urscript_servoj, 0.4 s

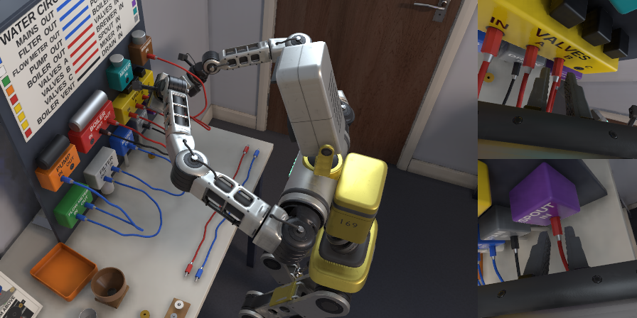R joints 106 55 -115 85 -73 33 -146, 624 -264 134, 62 39 -68, 0 -87 -50, 21. L joints 105 -7 -94 54 -102 53 -100, 624 -153 239, 64 -38 -67, 0 -87 50, 21. Torso joints 348. Base. Camera -33 853 1265, 22 -63 -75, -94 -35 2
servoj([1.8487, 0.9549, -2.0014, 1.4752, -1.2761, 0.5690, -2.5529]) # right
rq_move(207) # right
servoj([1.8268, -0.1165, -1.6443, 0.9443, -1.7828, 0.9291, -1.7406]) # left
rq_move(207) # left
set_torso([0.348])
set_base([0.000, 0.000, 0.0000])

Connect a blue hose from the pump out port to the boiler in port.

servoj([2.1126, 1.1461, -2.1606, 1.8437, -1.7023, 0.6890, -2.0147]) # right
rq_move(200) # right
servoj([2.0022, 0.0439, -1.6842, 1.4023, -1.8564, 1.1702, -1.2894]) # left
rq_move(200) # left
set_base([0.000, 0.000, 0.0001])
